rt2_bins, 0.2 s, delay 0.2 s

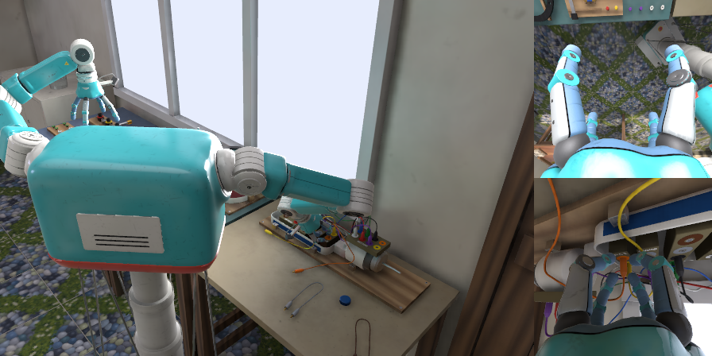R 350 -515 85, 30 -57 -76, 87 -16 47, 29, tips 0 -23 125, 21 0 124, 0 19 124, -19 0 123. L 407 259 474, 0 0 -100, 0 -100 0, 126, tips 0 73 123, 73 0 123, 0 -73 123, -73 0 123. Base. Camera -930 -368 1046, 86 4 -50, 5 -100 2

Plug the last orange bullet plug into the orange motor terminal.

0 111 140 129 173 154 132 195 128 127 127 130 128 128 128 130 128 125 128 128 128 128 128 128 128 128 0 128 128 128 128 128 128 128 128 128 128 128 128 128 128 128
